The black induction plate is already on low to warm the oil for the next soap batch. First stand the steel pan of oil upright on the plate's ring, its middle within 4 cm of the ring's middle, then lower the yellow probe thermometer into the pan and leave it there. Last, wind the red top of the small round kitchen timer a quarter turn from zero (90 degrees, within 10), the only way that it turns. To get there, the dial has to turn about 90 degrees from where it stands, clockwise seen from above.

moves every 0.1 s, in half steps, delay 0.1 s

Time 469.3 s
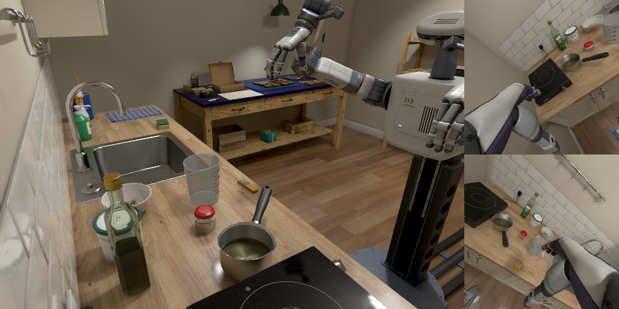C525 R544537478500600500413500451096t515488623i521606624m504606625r487607622l472604602e574536558 L609554386500600500587500549096t515512623i521394624m504394625r487393622l472396602e692558376

hold
B503500500
B511500499
B523500497
B535500495
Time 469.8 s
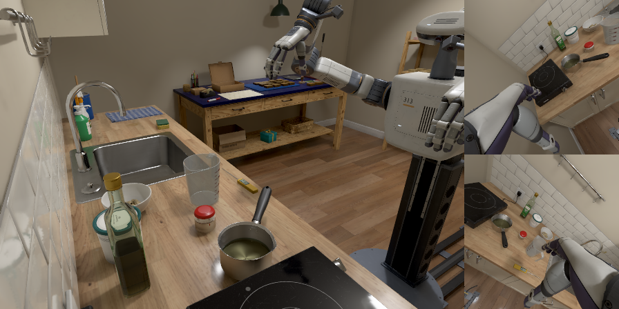C525 R543536478500600500413500451096t515488623i521606624m504606625r487607622l472604602e573536557 L608553385499600500587501549096t515512623i521394624m504394625r487393622l472396602e690558375

B545500494
B554501494
B561501493
B566501492
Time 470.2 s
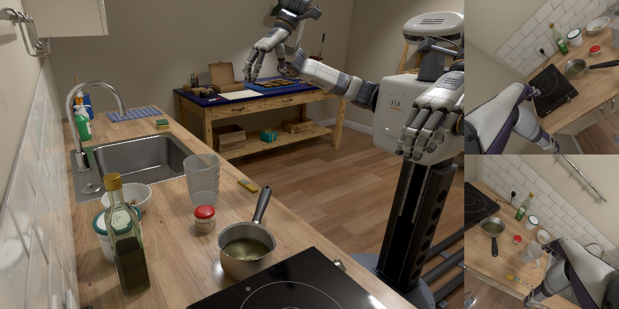C525 R524537470500600500412500453096t515488623i521606624m504606625r487607622l472604602e559536550 L588554376500600500588500547096t515512623i521394624m504394625r487393622l472396602e673558366

B569501491
B570502491
B567503492
B563503492
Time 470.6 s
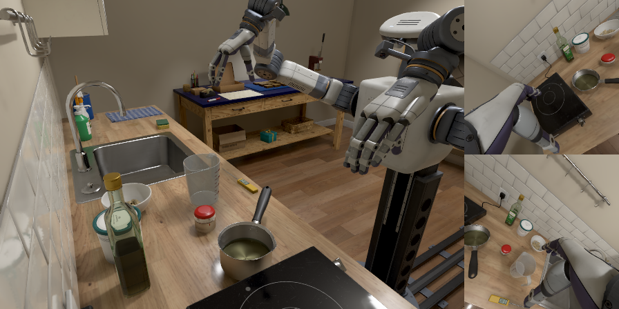C525 R497537460500600500411500455096t515488623i521606624m504606625r487607622l472604602e535536539 L559554364500600500589500545096t515512623i521394624m504394625r487393622l472396602e645558353

B557502493
B550502494
B542503495
B531502496
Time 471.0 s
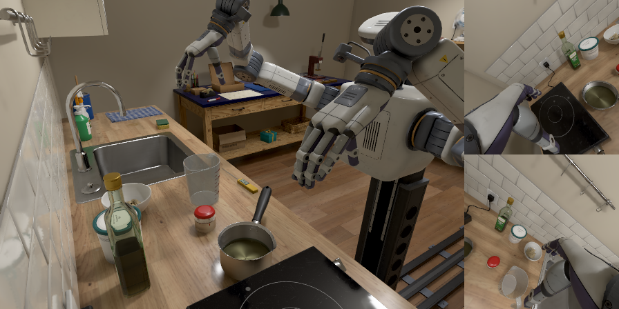C525 R477537451500600500410500456096t515488623i521606624m504606625r487607622l472604602e514536530 L536554355500600500590500543096t515512623i521394624m504394625r487393622l472396602e620558341

B520501497
hold
hold
hold
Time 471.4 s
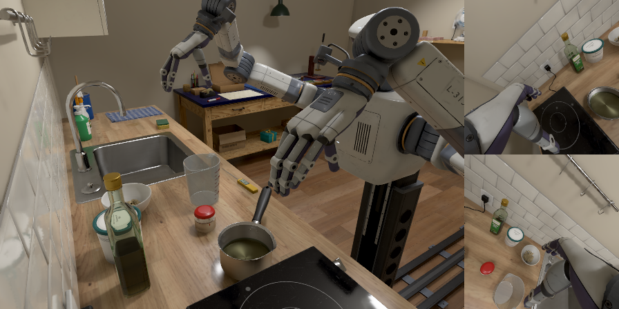C525 R470537449500600500410501457096t515488623i521606624m504606625r487607622l472604602e507536526 L529554352500600500590500543096t515512623i521394624m504394625r487393622l472396602e611558336

hold
hold
hold
hold
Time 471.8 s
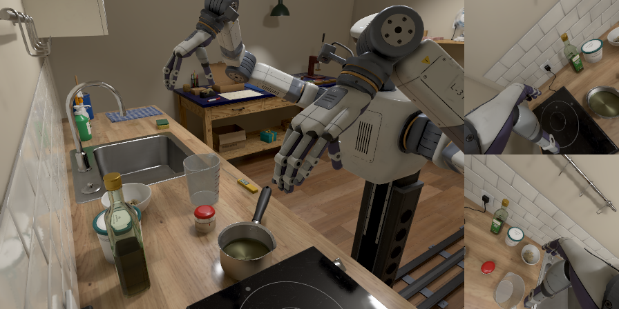C525 R471537449500600500410500457096t515488623i521606624m504606625r487607622l472604602e507536526 L530554352500600500590500543096t515512623i521394624m504394625r487393622l472396602e611558336

hold
hold
hold
hold
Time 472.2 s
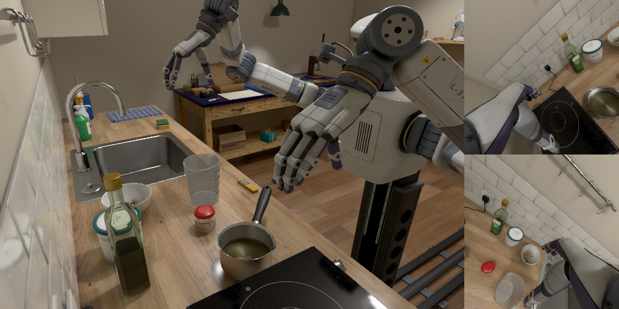C525 R471536449500600500410500457096t515488623i521606624m504606625r487607622l472604602e507536526 L530554352500600500590500543096t515512623i521394624m504394625r487393622l472396602e611558336

hold
R502502498
R505504493497500496500
R510510486495498493500
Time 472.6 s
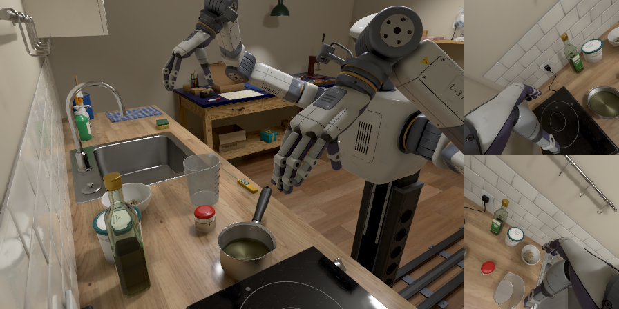C525 R471537449500600500410500457096t515488623i521606624m504606625r487607622l472604602e507536526 L530554352500600500590500543096t515512623i521394624m504394625r487393622l472396602e611558336

R515518478492498489500e498504500
R522524471490498487500e498504500
R529528466488498484500e498504500
R537532460487498478500e498508498
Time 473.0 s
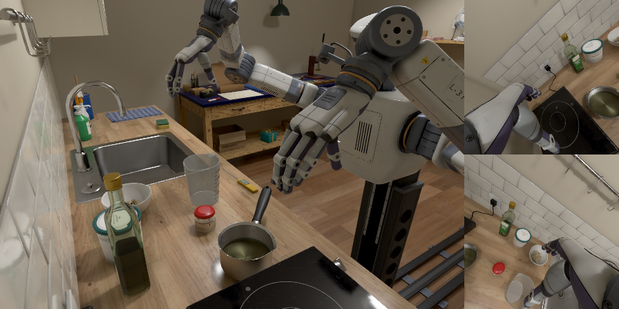C525 R475541444508600494410505456096t515488623i521606624m504606625r487607622l472604602e507537526 L530554352500600500590500543096t515512623i521394624m504394625r487393622l472396602e611558336

R544538455484498472500e495510497
R554540450483500466500e495512497
R561544449482502460500e494514497
R571544448481504452500e493516495
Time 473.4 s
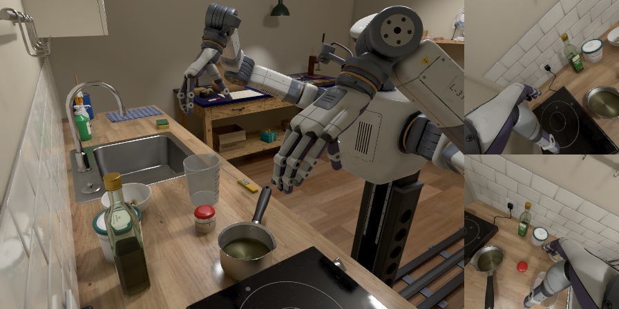C525 R485548434528595484413518454096t515488623i521606624m504606625r487607622l472604602e506539525 L530554352500600500590500543096t515512623i521394624m504394625r487393622l472396602e611558336

R578544449482506446500e494518497
R584540450484508442500e493518495
R592538451487512433500e493518495
R596532452492516426500e493520495
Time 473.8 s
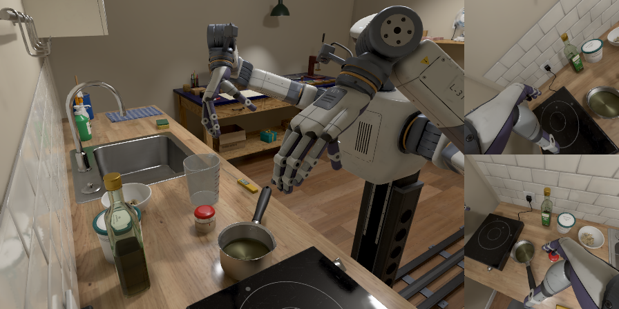C525 R500555425556579473421540454096t515488623i521606624m504606625r487607622l472604602e504542524 L530554352500600500590500543096t515512623i521394624m504394625r487393622l472396602e611558336

R599528456496520418500e493520493
R595518460502522413500e491526495
R590512465509526408500e491528495
R584508466516530401500e493526495
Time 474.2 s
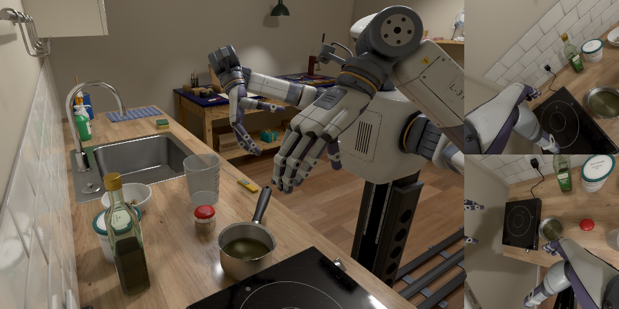C525 R523559414586532460453580463096t515488623i521606624m504606625r487607622l472604602e503546523 L530554352500600500590500543096t515512623i521394624m504394625r487393622l472396602e611558336

R574506467526534395500e494528497
R562504467533536392500e494528497
R550504469541536389500e494528497
R536508467549536388500e495526493
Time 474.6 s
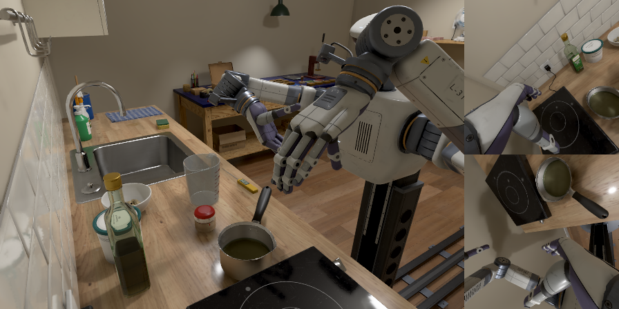C525 R537558407578480440513598485096t515488623i521606624m504606625r487607622l472604602e502552522 L530554352500600500590500543096t515512623i521394624m504394625r487393622l472396602e611558336

R521514465553534388500e495526495
R510520458557536389500e495526495
R500526454558538393500e497520490
R493532449557542401500e498512486
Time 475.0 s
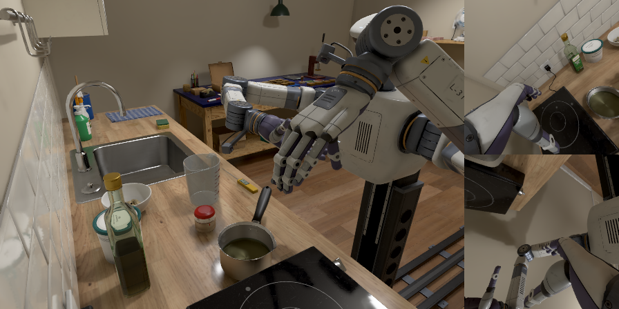C525 R540560398534463414578562505096t515488623i521606624m504606625r487607622l472604602e501557521 L530554352500600500590500543096t515512623i521394624m504394625r487393622l472396602e611558336

R484538446554548414500e499504482
R481540448549550434500e501494480
R479542454544550457500e504480473
R481540464539548478500e506472473
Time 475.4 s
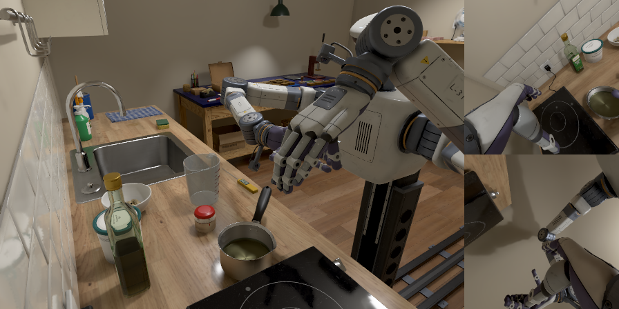C525 R535569387488491401598512487096t515488623i521606624m504606625r487607622l472604602e501558518 L530554352500600500590500543096t515512623i521394624m504394625r487393622l472396602e611558336

R483540476538544495500e508468471
R484542488541540502500e509466475
R484540500540538509500e511464474
R490546514544534512500e512464472
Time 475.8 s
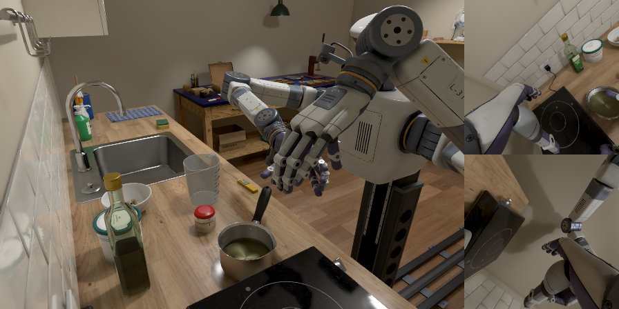C525 R530578383460518410591515462096t515488623i521606624m504606625r487607622l472604602e502552512 L530554352500600500590500543096t515512623i521394624m504394625r487393622l472396602e611558336

R491546525544530514500e513464476
R493546535545526516500e513466478
R494546545545524518500e513468478
R497540553545520518500e515468478
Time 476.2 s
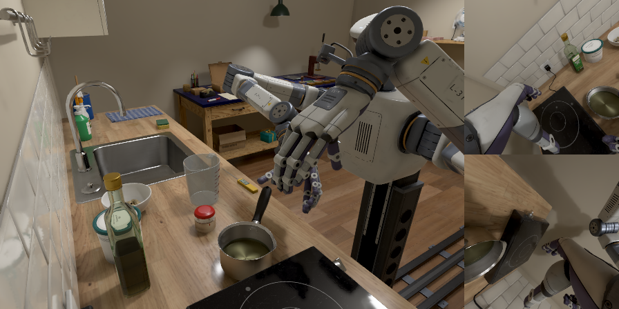C525 R527589389440537429580537452096t515488623i521606624m504606625r487607622l472604602e504545507 L530554352500600500590500543096t515512623i521394624m504394625r487393622l472396602e611558336

R498536557545518516500e515468480
R498532561545516516500e514474482
R500524561543514516500e514476482
R500520561541512516500e514478482
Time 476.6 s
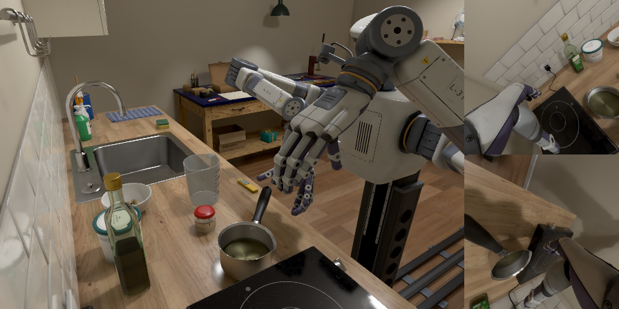C525 R526596402428548450569560459096t515488623i521606624m504606625r487607622l472604602e507540504 L530554352500600500590500543096t515512623i521394624m504394625r487393622l472396602e611558336

R500514559536510515500e512480484
R500510557534508513500e510482486
R501506552532506514500e510482486
R500504544528506512500e510486486
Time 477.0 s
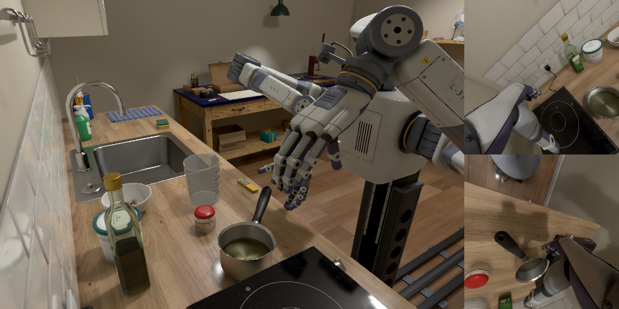C525 R526599414420550467559576472096t515488623i521606624m504606625r487607622l472604602e509536501 L530554352500600500590500543096t515512623i521394624m504394625r487393622l472396602e611558336

R501502538523506509500e509488491
R500500532519504507500e507490493
R502498526515502506500e505492495
R501498518511502505500e503494495
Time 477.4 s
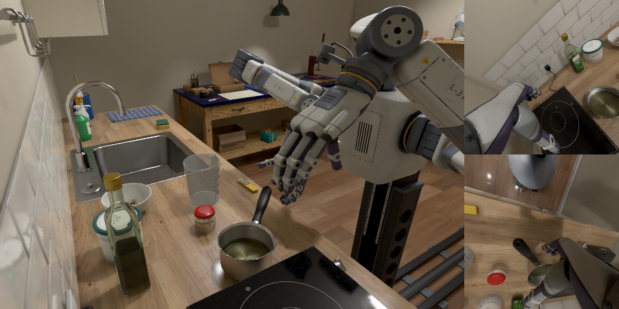C525 R526599422416549477553583483096t515488623i521606624m504606625r487607622l472604602e511533499 L530554352500600500590500543096t515512623i521394624m504394625r487393622l472396602e611558336

R499498510506502503500e503498495
hold
hold
R500500500
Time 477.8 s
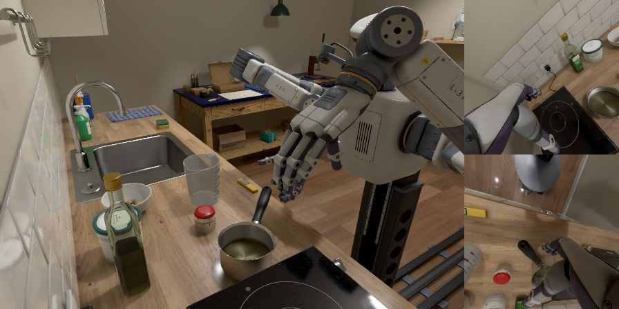C525 R526599424415548480551585486096t515488623i521606624m504606625r487607622l472604602e511532498 L530554352500600500590500543096t515512623i521394624m504394625r487393622l472396602e611558336

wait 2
R500512500t500510501i500490501m500489500r500489500l500492504 L488482500499500504500
R500524500t500512501i500488501m500488500r500488500l500491505 L472460500495500509500
R500542500t500514501i500487500m500488500r500489500 L454432500492500515500
R496550501t500512500i500489500m500488500r500488500l501493503 L439416500491500519500
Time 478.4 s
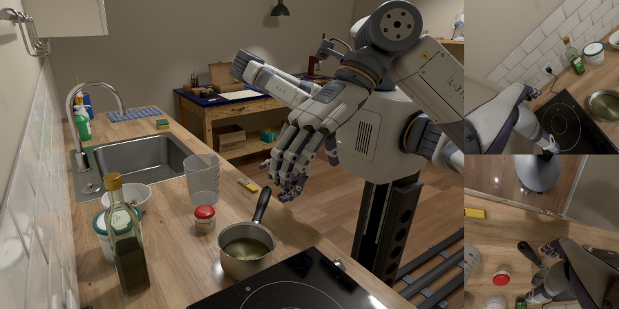C525 R526601424415549480552584485086t515497624i521596626m504597625r488597622l472598606e511534498 L527550352497600499590503543096t515512623i521394624m504394625r487393622l472396602e609556337

R494556501t500512500i500488500m500488500r500488500l501491503 L434406501489500524500
R492552497t500510500i500495500m500489500r500488500l500490502 L434406501489500524500
R485546496t500504500i500495500m500495500r500495500 L433406499489500524500
R479538495t500503500i500496500m500496500r500497500l500496500 L435408499489500522500e461448538
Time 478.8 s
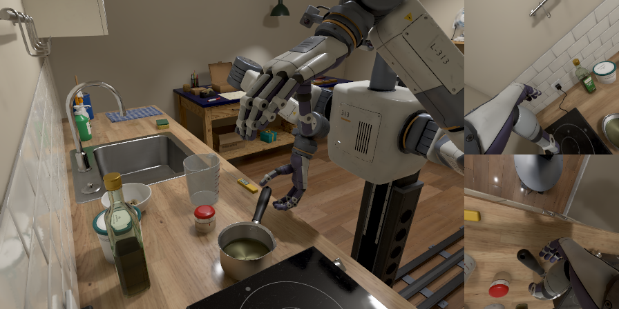C525 R525611424415549480551585486057t515511624i521583625m504583625r488583622l473587610e509539495 L514533352483598492589519542096t515512623i521394624m504394625r487393622l472396602e599548343

R473528494t500506500i500495500m500498500l500497500 L445426500490500518500
R471522494t500502500i500498500 L460444502492498515500
R471520494t500509499i500495499m500497499 L480470499
R471518492t500498500i500501500m500500499 L494488499
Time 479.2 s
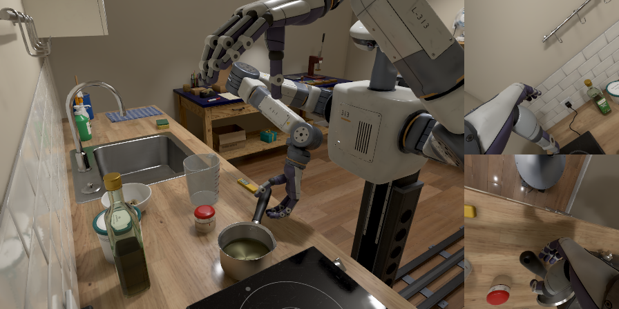C525 R520618423415548480551584485048t515516625i521579625m504579625r488580622l472582609e508544495 L503517351471595486586532541096t515512623i521394624m504394625r487393622l472396602e592539350

R471518492m500501500e497508505
R469516492
R469518494
R469518494
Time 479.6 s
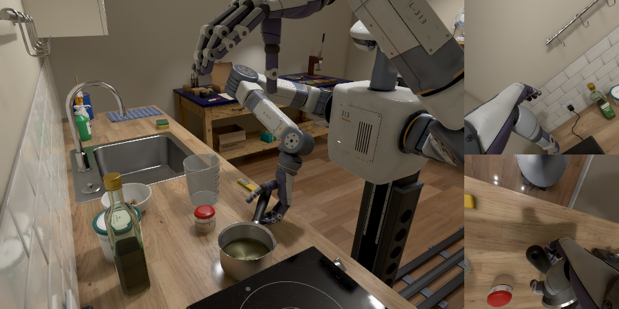C525 R514621421415548480551585486050t515515625i521579625m504579625r488580622l472582609e507546496 L502515351469594485585534541096t515512623i521394624m504394625r487393622l472396602e591539351

R475514495
R483508494
R492506497
hold
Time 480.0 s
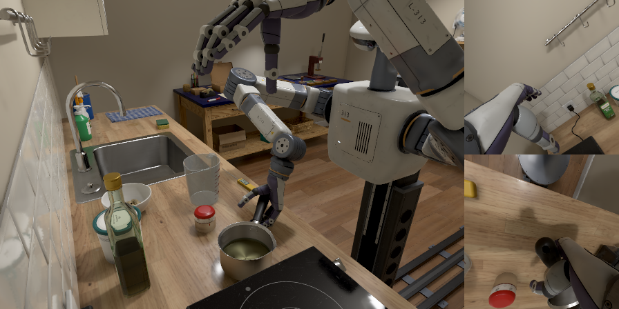C525 R509624420415549480552584485050t515514625i521579625m504580625r488580622l472582609e506548497 L502515351469594485585534541096t515512623i521394624m504394625r487393622l472396602e591539351

R500500500
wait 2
R500500500t500505500i500495500m500495500r500495500l500496500
hold
Rt500505500i500495500m500495500r500495500l500496500
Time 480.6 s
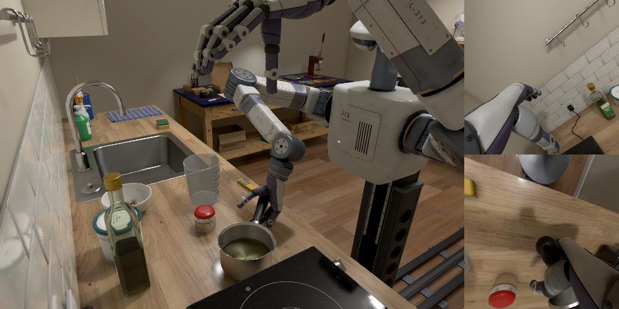C525 R509625420415549480552584485049t515515625i521578625m504578625r488579622l472581609e506548497 L502515351469594485585534541096t515512623i521394624m504394625r487393622l472396602e591539351

Rt500504500i500495500m500495500r500495500l500496500
Rt500504500i500495500m500495500r500495500l500496500
Rt500504500i500495500m500495500r500495500l500496500
Rt500505500i500495500m500495500r500495500l500496500
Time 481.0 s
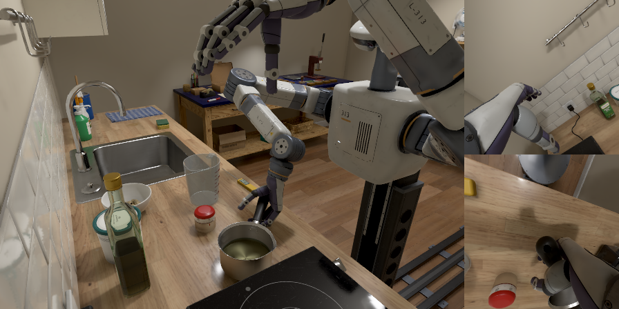C525 R509625420415549480551584485035t515521625i521571625m504571625r488572622l472575609e506548497 L502515351469594485585534541096t515512623i521394624m504394625r487393622l472396602e591539351

Rt500505500i500495500m500495500r500495500l500495500
Rt500505500i500495500m500495500r500495500l500501500
Rt500505500i500495500m500495500r500495500l500501500
Rt500505500i500495500m500495500r500495500
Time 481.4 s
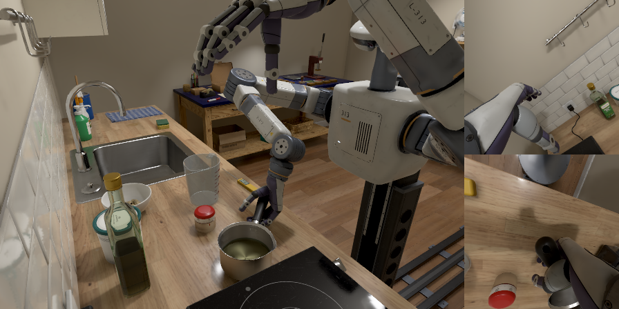C525 R509625420415549480551585486024t515527625i521565626m504565625r488566622l472572610e506548497 L502515351469594485585534541096t515512623i521394624m504394625r487393622l472396602e591539351

Rt500505500i500494500m500495500r500495500
Rt500505500i500494500m500495500r500494500
Rt500505500i500494500m500495500r500494500
Rt499505500i500494500m500495500r500494500
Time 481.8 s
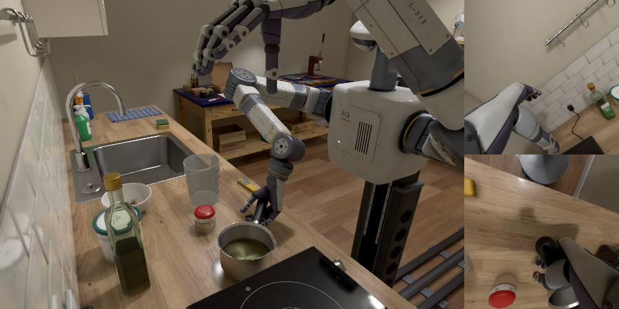C525 R509625420415548480551585486011t516533625i521558626m504559625r488559622l472573609e506548497 L502515351469594485585534541096t515512623i521394624m504394625r487393622l472396602e591539351

Rt499505500i500494500m500495500r500494500
Rt500505500m500495500
Rt500506500r500499499
R500496500498500500500t501506498i500496498m500498499r500498499
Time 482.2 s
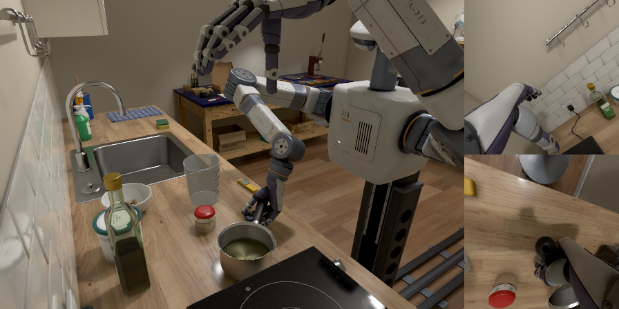C525 R509625420415549480551584486000t515539625i521552626m504552625r487553622l472573609e506548497 L502515351469594485585534541096t515512623i521394624m504394625r487393622l472396602e591539351

R500488498496500501500t502517493i499488496m500496498r500497499
R500474498492500503500t504528486i498482492m500493496r501496498l500499500 L500500500
R500458498492500503500t505531483i497480491m501492496r501495498
R500442500t505529484m501493496l500499500
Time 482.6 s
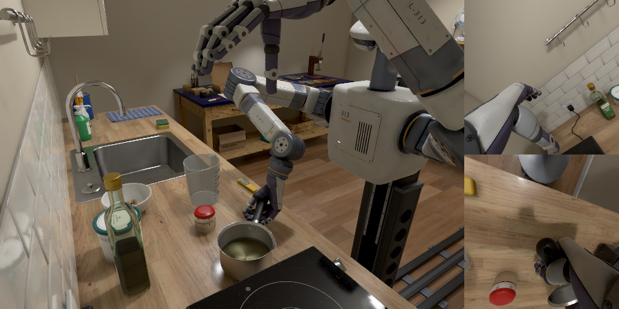C525 R509623420415548479551585484000t514544623i522550626m504550624r487554622l473575609e506548498 L502516351469594485585534541096t515512623i521394624m504394625r487393622l472396602e591539351

R502432500494500501500r500494497
R502428500e509460521
R502428500l499499500e511460519
R500436500r501495498
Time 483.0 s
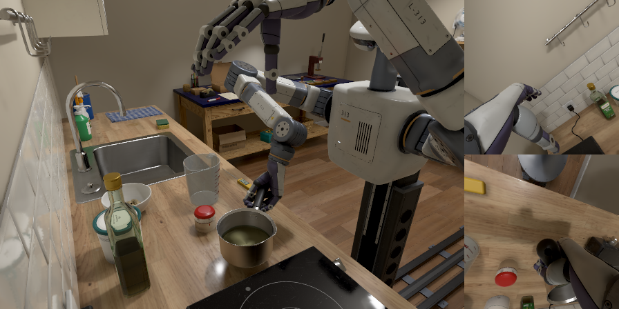C525 R509611420414547479550585483000t514546622i523548625m504550624r487554622l473576609e507541501 L502515351469594485585534541096t515512623i521394624m504394625r487393622l472396602e591539351

R502452500
R500468500r501496498
R500484500
hold
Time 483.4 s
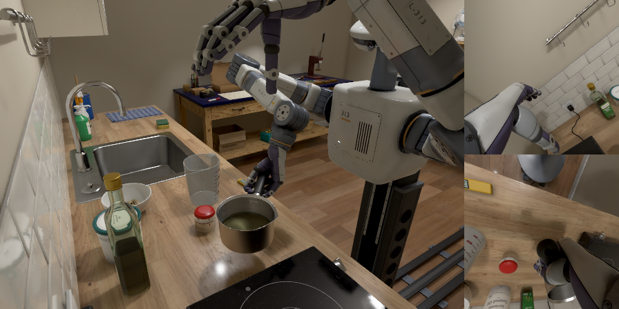C525 R509601420414547479550585483000t514546622i523548625m504550624r488555622l473577609e508536503 L502516351469594485585534541096t515512623i521394624m504394625r487393622l472396602e591539350

Rr500496498l499498500
R502498500494500501500l499498500
hold
Rr500496498l499498500
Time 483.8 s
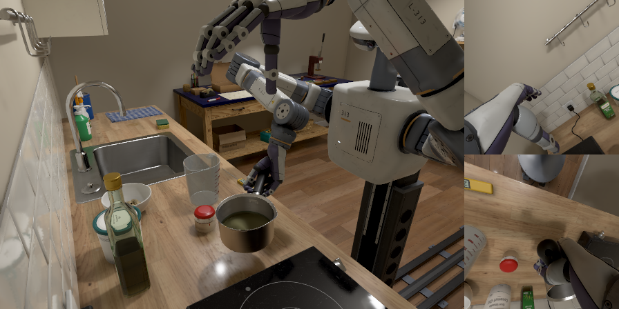C525 R509601420414546479550585483000t514546622i523548625m504550624r488556622l474578609e508536503 L502516351469594485585534541096t515512623i521394624m504394625r487393622l472396602e591539350

R502496500494500499500
R502496488494498501500
R504496471494494501500r500496499
R508498444494490503500
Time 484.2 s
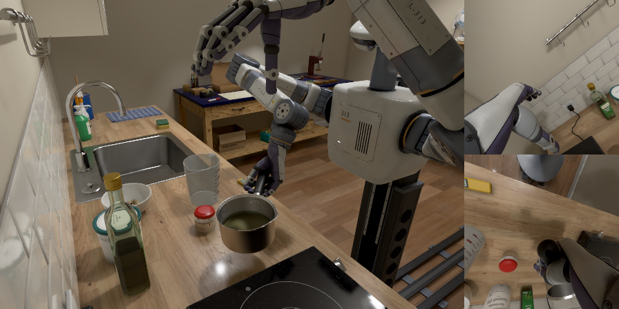C525 R509600419414546478550585482000t513546622i523548625m504550624r488557621l474579609e508536503 L502515351469594485585534541096t515512623i521394624m504394625r487393622l472396602e591539350

R513496421492486503500
R515496407492484503500r500495498e519508431
R517496403492482503500
R514496401492482503500
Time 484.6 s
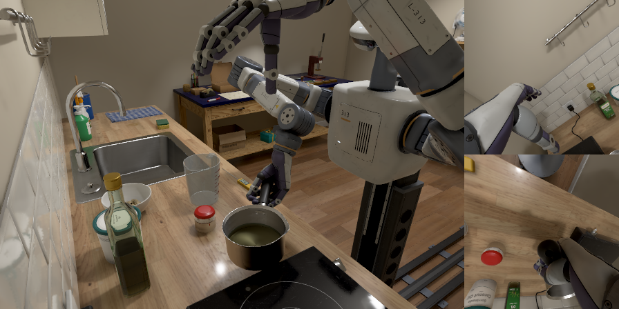C525 R510600407415545471550585485000t513546622i523548625m504550624r488558622l474579609e511538492 L502516351469594485585534541096t515512623i521394624m504394625r487393622l472396602e592538350

R515496403492482503500
R515496403493482505500e519546433
R516494401493480505500r500496498e515572431
R514496401492480503500e517584431
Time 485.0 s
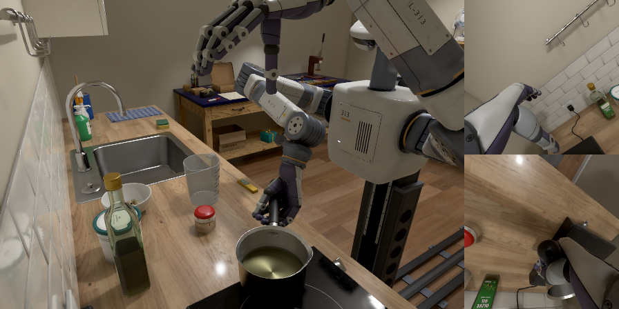C525 R513600384419542459549586490000t513546622i523548625m504550624r488558622l474579609e515543478 L502516351469594485585534541096t515512623i521394624m504394625r487393622l472396602e591538350

R511498408492482503500e526562438
R510510426492486503500r500497499
R509522448492490501500l499497501
R507530475e507536481
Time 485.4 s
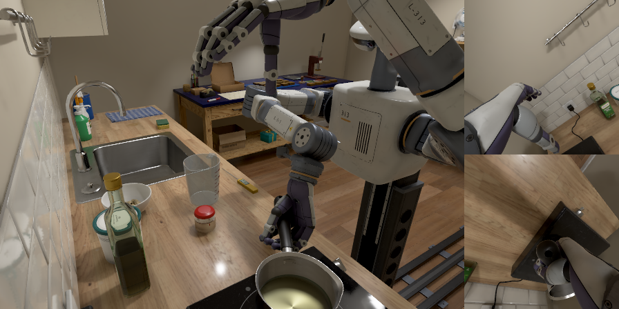C525 R516601365423539450548587495000t513546622i523548625m504550624r488558621l474580609e521556465 L502516351469594485585534541096t515512623i521394624m504394625r487393622l472396602e591539351

R503530492e497544492
R500524502l499498500
R500512502l499498500
R502508502
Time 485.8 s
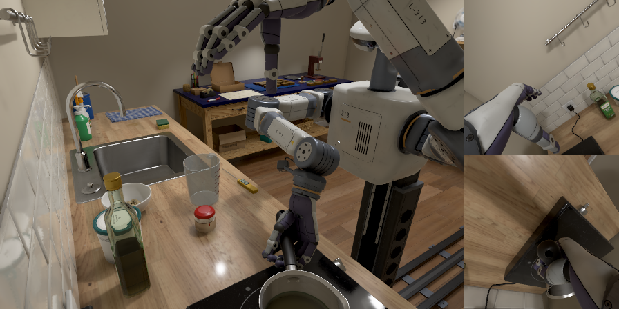C525 R517607362424539447548587495000t513546622i523548625m504550624r488559622l474581609e522563463 L502515351469594485585534541096t515512623i521394624m504394625r487393622l472396602e591538351

Rl499498500
R500502500
Rl499498500
Rr500497499l499497500
